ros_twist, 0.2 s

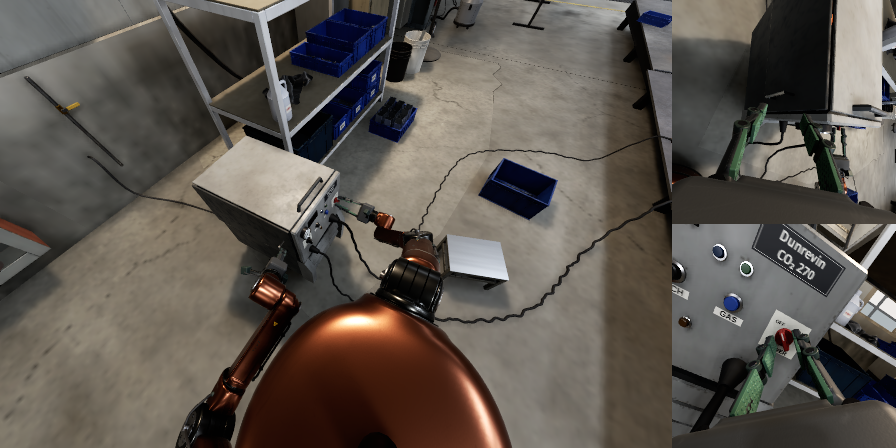R 500 -710 561, 100 3 0, 2 -71 71, 30. L 520 -243 713, 45 -50 -74, -13 -85 50, 60. Camera 150 -60 1531, 26 -45 -85, -87 -50 0

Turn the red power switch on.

right_twist: {linear: {x: 0.000, y: 0.000, z: 0.000}, angular: {x: 0.00, y: 0.00, z: 0.00}}
right_gripper: {position: 0.000}
left_twist: {linear: {x: 0.000, y: 0.000, z: 0.000}, angular: {x: 0.00, y: 0.00, z: 0.00}}
left_gripper: {position: 0.060}
